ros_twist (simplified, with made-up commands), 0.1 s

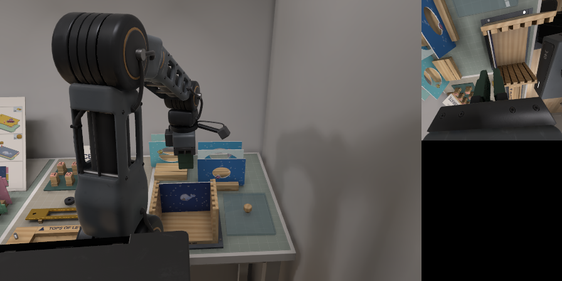R 373 -114 180, 1 -1 -100, -100 4 -1, 10. Camera -345 -112 632, 88 -8 -48, -9 -100 0

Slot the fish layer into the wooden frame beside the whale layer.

twist: {linear: {x: 0.170, y: -0.157, z: 0.018}, angular: {x: 0.00, y: -0.01, z: -0.04}}
gripper: {position: 0.010}
